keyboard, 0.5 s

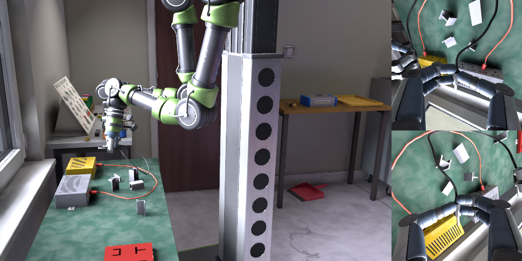R -335 470 1465, 10 86 -50, -10 -49 -87, 2, tips 0 -10 126, 12 8 130, -12 11 131. L -319 442 1334, -22 91 34, 7 37 -93, 2, tips 0 9 126, 12 -9 130, -12 -11 131. Base. Camera 610, 0 26 96, 100 0 0

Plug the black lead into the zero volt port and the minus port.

R> a11 f39 w39 i5 q7 j2 x2 L> a12 f29 w53 i3 q6 l3 x2
